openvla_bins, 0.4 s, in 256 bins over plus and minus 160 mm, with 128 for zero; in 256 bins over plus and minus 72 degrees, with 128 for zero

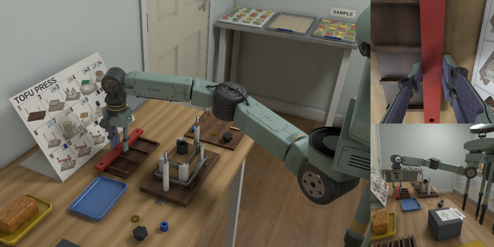R -226 73 1297, -2 84 54, -90 -25 37, 30. Base. Camera 802, 1 -84 -54

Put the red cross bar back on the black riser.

138 113 113 128 128 128 39 128 128 128
